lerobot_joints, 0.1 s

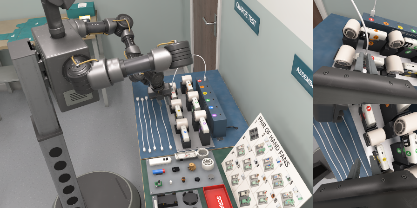R joints 100 22 -122 124 -55 -24 -59, 458 -136 100, 27 14 -95, 88 -44 18, 28. L joints 82 10 -124 106 -21 -70 -44, 566 1 79, 80 -27 -53, -32 -95 -1, 10. Torso joints 747. Base. Camera -127 -1417 1105, 32 75 -58, 90 -44 -8
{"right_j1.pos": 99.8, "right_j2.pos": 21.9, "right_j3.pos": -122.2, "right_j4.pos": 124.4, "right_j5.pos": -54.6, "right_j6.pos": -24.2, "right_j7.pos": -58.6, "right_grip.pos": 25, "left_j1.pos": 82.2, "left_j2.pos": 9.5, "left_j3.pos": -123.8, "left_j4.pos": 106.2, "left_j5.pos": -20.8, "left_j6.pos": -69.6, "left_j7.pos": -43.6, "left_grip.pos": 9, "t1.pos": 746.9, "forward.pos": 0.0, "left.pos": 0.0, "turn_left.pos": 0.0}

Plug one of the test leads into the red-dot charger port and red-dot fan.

{"right_j1.pos": 99.8, "right_j2.pos": 22.1, "right_j3.pos": -122.2, "right_j4.pos": 124.1, "right_j5.pos": -54.4, "right_j6.pos": -23.9, "right_j7.pos": -59.0, "right_grip.pos": 25, "left_j1.pos": 81.5, "left_j2.pos": 9.6, "left_j3.pos": -123.1, "left_j4.pos": 105.2, "left_j5.pos": -22.1, "left_j6.pos": -67.7, "left_j7.pos": -43.6, "left_grip.pos": 0, "t1.pos": 746.0, "forward.pos": 0.0, "left.pos": 0.0, "turn_left.pos": 0.0}
